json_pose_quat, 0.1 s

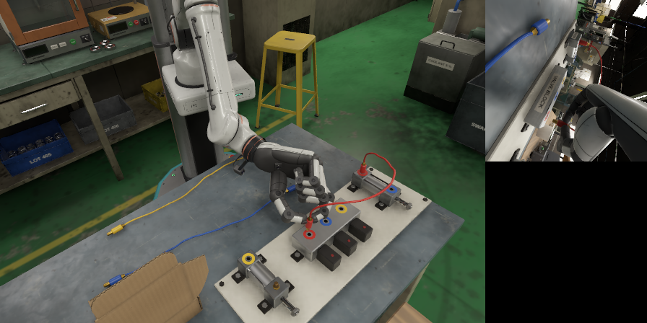R 834 40 923, 93 -18 -32, 19 98 1, 0, tips 25 52 155, 27 78 157, 9 64 89, -14 61 80, -31 59 72. Base. Camera 1202 -216 1476, -72 23 -65, 36 93 -6
{"arm": {"position": [0.834, 0.040, 0.923], "rotation": [0.581, 0.081, 0.808, -0.054], "gripper": 0.000, "thumb": [0.025, 0.052, 0.155], "index": [0.027, 0.078, 0.157], "middle": [0.009, 0.064, 0.089], "ring": [-0.014, 0.061, 0.080], "little": [-0.031, 0.059, 0.072]}, "base": [0.000, 0.000, 0.000]}

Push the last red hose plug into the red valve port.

{"arm": {"position": [0.831, 0.042, 0.915], "rotation": [0.588, 0.087, 0.803, -0.046], "gripper": 0.001, "thumb": [0.026, 0.065, 0.149], "index": [0.029, 0.064, 0.149], "ring": [-0.014, 0.061, 0.079], "little": [-0.030, 0.059, 0.072]}}
